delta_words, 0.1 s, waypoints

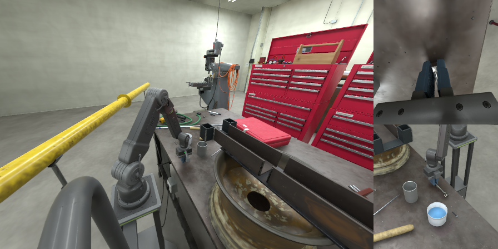R -22 594 672, -3 100 6, -90 0 -44, 9. Camera 618, 0 43 90, 100 0 0

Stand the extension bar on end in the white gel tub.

R right 1 up 15 away 2 tipaway 0 close 9
